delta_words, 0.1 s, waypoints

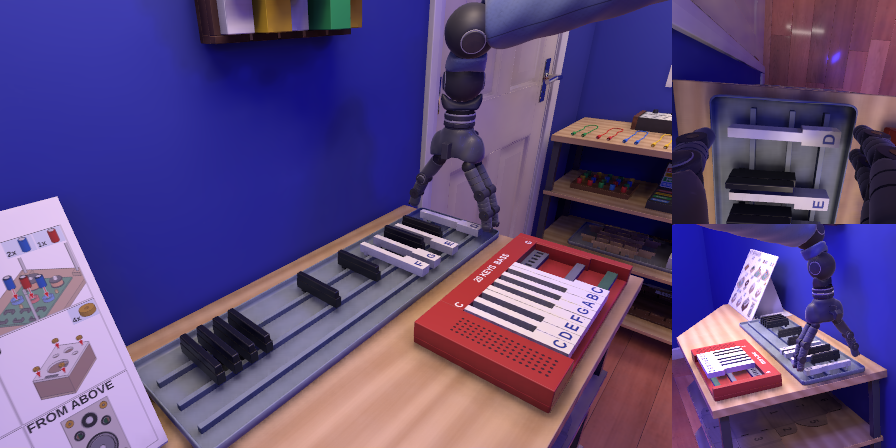R 238 383 862, 0 100 0, 73 0 -68, 152, tips 0 -92 176, 15 90 178, -15 90 178. Base. Camera 438, -1 43 90, 100 3 0

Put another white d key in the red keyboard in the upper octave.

R down 7 tipaway 0 close 3t500509500i500492500m500492500 B500500500
